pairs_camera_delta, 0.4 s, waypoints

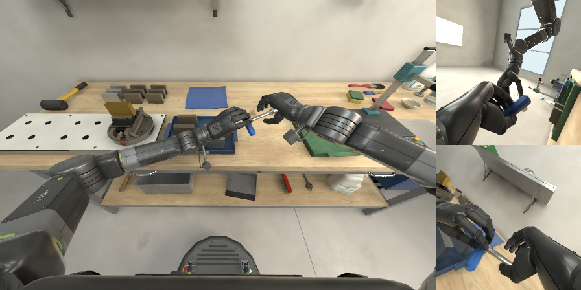R 163 -109 518, -25 12 96, -42 -91 1, 30, tips 15 25 124, 20 69 125, 5 69 125, -13 70 122, -27 72 109. L 99 -81 530, 80 -29 53, -45 31 84, 16, tips 16 -32 124, 22 -63 126, 4 -63 125, -12 -62 122, -28 -61 110. Camera 463, 0 -65 -76

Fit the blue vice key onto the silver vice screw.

R: position x=+9 y=-5 z=-41 rotation rx=-0.1 ry=+0.1 rz=-0.1 grip=+1 thumb thumb_x=+0 thumb_y=-1 thumb_z=+0 index index_x=+1 index_y=+1 index_z=+0 middle middle_x=+0 middle_y=+0 middle_z=+0 ring ring_x=+0 ring_y=+0 ring_z=+0 little little_x=+0 little_y=+1 little_z=+0 | L: position x=-136 y=+55 z=-25 rotation rx=-13.7 ry=+6.7 rz=-22.8 grip=-15 thumb thumb_x=+1 thumb_y=-27 thumb_z=-11 index index_x=-1 index_y=+17 index_z=-6 middle middle_x=+0 middle_y=+6 middle_z=-3 ring ring_x=+0 ring_y=+5 ring_z=-2 little little_x=+0 little_y=+0 little_z=+0
